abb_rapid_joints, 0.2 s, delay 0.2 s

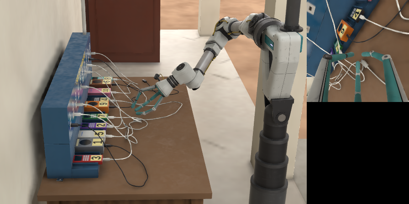R joints 36 76 -80 120 -13 -40 -86, 575 -319 52, 79 8 -60, -60 -6 -80, 29, tips 0 -21 199, 18 11 199, -18 11 200. Torso joints 382. Base. Camera 664 1859 1052, -7 -91 -40, -100 8 0
MoveAbsJ [35.7,75.7,-79.9,119.6,-13.4,-39.7,-86.5], vmax, fine, tool0;
g_MoveTo 29.1;
Set_thumb [0.0,-20.8,199.3];
Set_index [18.3,10.5,199.3];
Set_middle [-18.0,10.6,199.7];
Set_torso [382.2];
Set_base [0.0,0.0,0.0];

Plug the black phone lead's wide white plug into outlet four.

MoveAbsJ [33.7,75.6,-80.4,120.8,-15.9,-41.2,-84.7], vmax, fine, tool0;
Set_thumb [0.0,-20.4,200.1];
Set_index [18.2,10.9,199.4];
Set_middle [-18.0,10.4,199.8];
